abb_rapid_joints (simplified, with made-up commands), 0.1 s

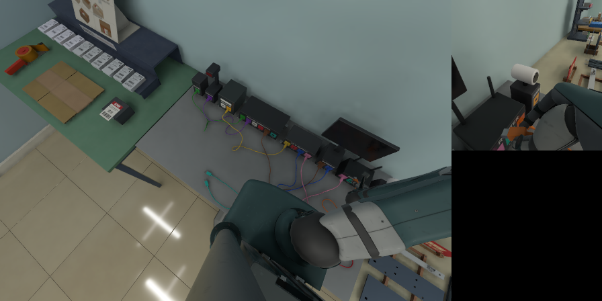R joints 38 50 140 -55 60, 416 -229 128, 60 20 -78, 14 -98 -14, 3, tips 14 34 125, 16 59 126, 7 45 63. Torso joints 778. Base. Head 31 69. Camera -13 202 903, 31 19 -93, 52 -85 0
MoveAbsJ [37.7,49.5,140.1,-54.7,60.0], v10, fine, tool0;
g_MoveTo 2.9;
Set_thumb [13.5,34.2,124.6];
Set_index [15.5,59.0,126.1];
Set_middle [6.7,45.0,62.9];
Set_torso [777.7];
Set_base [0.0,0.0,0.0];
Set_head [31.3,68.7];

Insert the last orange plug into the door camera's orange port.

MoveAbsJ [38.2,50.0,139.9,-55.3,60.1], v30, fine, tool0;
g_MoveTo 0.0;
Set_thumb [14.9,46.2,120.9];
Set_index [17.3,47.2,122.2];
Set_middle [6.7,45.1,62.9];
